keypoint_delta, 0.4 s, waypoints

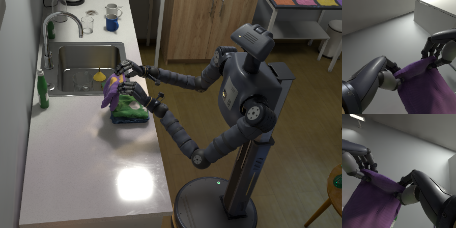R -127 1217 1622, -81 21 -54, -17 -98 -12, 4, tips 16 38 123, 21 57 126, 5 56 126, -12 50 122, -28 52 109. L -107 1216 1518, -95 21 24, 20 98 -5, 4, tips 17 -39 123, 21 -59 126, 4 -56 126, -13 -51 122, -27 -52 109. Base. Camera 1434, 7 66 74, 99 -11 0

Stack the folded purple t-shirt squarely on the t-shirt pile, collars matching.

R565557513505516502504526501t501519492i499486495m500493497r500500500l500501500 L565559514506513498505523498t501480492i499515494m500507496r500501499l500500500 B500500500
